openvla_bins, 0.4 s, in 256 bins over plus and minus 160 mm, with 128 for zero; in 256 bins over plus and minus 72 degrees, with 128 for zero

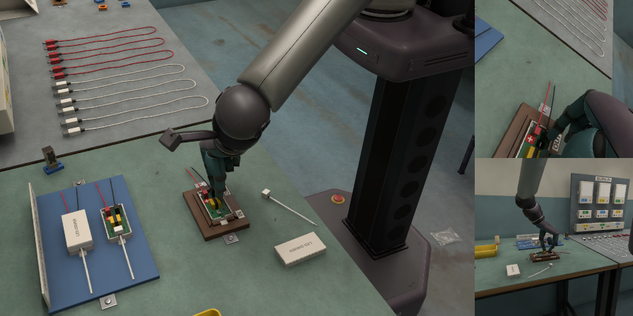R -38 53 843, 3 83 55, -33 -52 79, 5, tips 15 31 124, 16 60 124, 6 44 74, -10 41 66, -22 39 59. Base. Camera 615, 0 -78 -63

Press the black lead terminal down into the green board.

128 130 129 128 128 128 21 128 128 128 128 129 129 128 128 128 128 128 128 128 128 128 128 128 128
